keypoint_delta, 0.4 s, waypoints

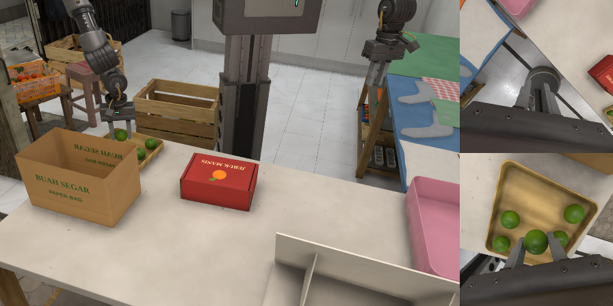R -339 683 1054, 0 100 0, -97 0 -25, 42. L 464 411 1011, 0 100 0, -96 0 -27, 22. Base. Camera 1533, 3 57 82, 100 -6 0

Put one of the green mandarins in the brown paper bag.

R447387427537486513568503473 L500500501501499500501499500 B500500500
